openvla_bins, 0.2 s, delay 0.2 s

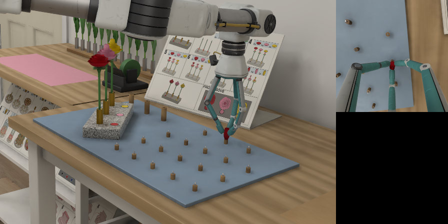R 155 46 1441, -5 95 30, 100 4 4, 13, tips 0 -12 200, 11 7 200, -12 7 200. Base. Camera 515, 5 -95 -30

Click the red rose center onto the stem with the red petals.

128 128 128 128 128 128 14 128 138 124 117 121 122 140 121 122 128 128 128
